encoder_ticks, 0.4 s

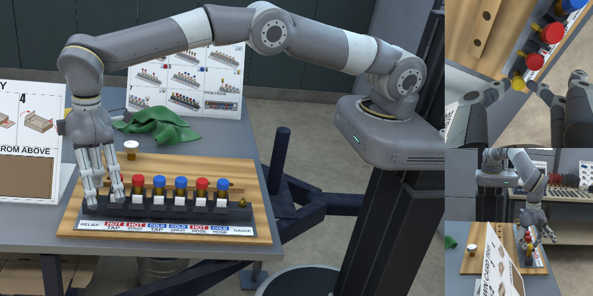R joints -7 69 2 38 -24 88 -130, 811 113 116, -2 6 -100, -37 93 6, 31, tips 0 -29 176, 30 109 170, 0 26 178, -30 112 167. Torso joints 837. Camera 699 988 707, -18 -85 -49, -98 15 10
1973,2828,2074,2482,1770,3051,565,31,0,-29,176,30,109,170,0,26,178,-30,112,167,837

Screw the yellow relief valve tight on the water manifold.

2007,2862,2211,2426,1602,3113,279,25,0,-28,176,30,125,157,0,21,178,-30,125,157,837
